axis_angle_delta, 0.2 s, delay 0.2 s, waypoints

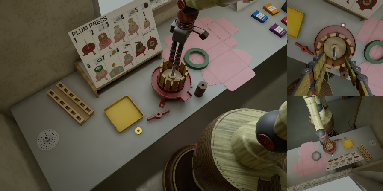R 370 -324 1067, 0 0 -100, -26 -97 0, 48. Base. Camera 399 301 1831, 8 -46 -88, -98 -21 2

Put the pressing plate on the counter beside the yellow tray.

position: 0.1 0.1 -4.7; rotation: 0.88 0.48 -0.02 0.3
base: 0.0 0.0 0.0
